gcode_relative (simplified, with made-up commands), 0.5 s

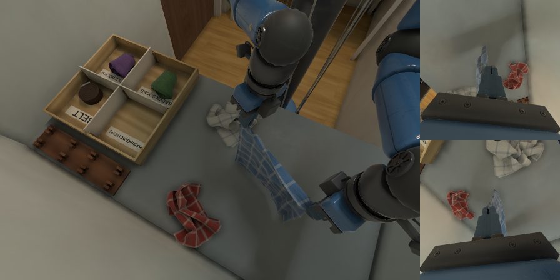R 429 -10 279, 14 -8 -99, -87 47 -16, 2. L 545 206 279, 13 -7 -99, 87 -46 15, 2. Base. Camera 665 47 731, -31 -22 -93, -49 87 -4

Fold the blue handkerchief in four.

T1 G91 G1 X-2.1 Y0.2 Z-11.6 A0.8 B0.6 C0.0 S4.1
T2 G91 G1 X-1.7 Y1.8 Z-12.1 A0.3 B0.5 C-0.5 S0.0
